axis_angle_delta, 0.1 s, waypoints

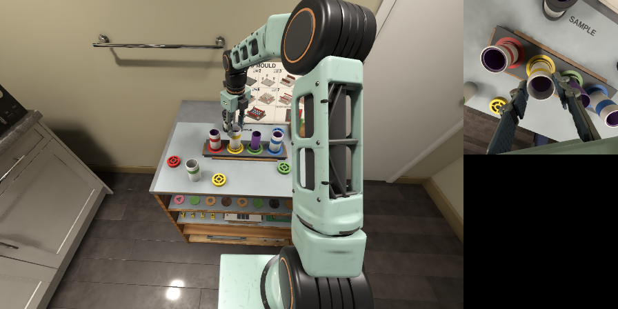R 578 131 147, 0 -1 -100, 66 -75 1, 46. Base. Camera -3 136 685, 64 1 -77, 2 -100 0

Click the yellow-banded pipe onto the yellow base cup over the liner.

position: -0.1 0.0 -2.9; rotation: -0.04 0.23 -0.97 0.9; gripper: 3.6
base: 0.0 0.0 0.0
